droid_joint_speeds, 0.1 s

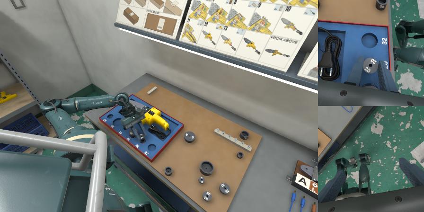R joints -16 135 41 96 -44 100 -148, 382 -292 1159, 0 0 -100, 0 -100 0, 110. L joints 98 123 -102 129 -64 72 -67, 247 375 880, 23 -54 -81, -92 -38 0, 29. Torso joints 311. Base. Camera 219 -112 1561, 18 68 -71, 96 -29 -4

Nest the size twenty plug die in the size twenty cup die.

[-0.01, 0.01, 0.00, -0.01, 0.00, 0.00, 0.00, 0.00, -0.01, -0.05, -0.06, -0.03, -0.02, -0.06, -0.01, 0.83, 0.000, 0.000, 0.000, 0.00]
